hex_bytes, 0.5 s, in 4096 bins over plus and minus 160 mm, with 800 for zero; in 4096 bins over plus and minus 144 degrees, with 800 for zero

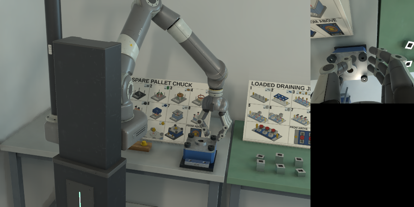R 278 717 1631, 3 100 -1, 94 -3 -35, 34, tips 0 -29 176, 30 27 178, 0 28 178, -30 28 178. Base. Camera 1575, 1 34 94, 100 -3 0

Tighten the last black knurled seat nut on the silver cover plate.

7E880880A7FD81D49EC70800800800800800800800800800800800800800800800
